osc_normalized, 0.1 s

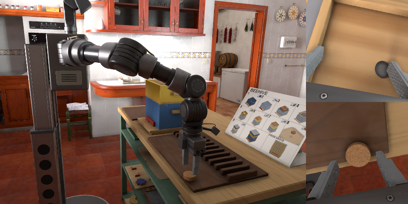R 490 -648 64, 0 0 -100, 11 -99 0, 62. L 786 321 91, 61 12 -79, 10 -99 -7, 106. Base. Camera 181 -1317 470, 24 94 -23, 97 -24 1

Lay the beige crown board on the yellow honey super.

[0.000, 0.000, 0.000, 0.000, 0.000, 0.000, -0.13, 0.003, 0.003, 0.092, 0.000, 0.000, 0.000, -1.00, 0.000, 0.000, 0.000]
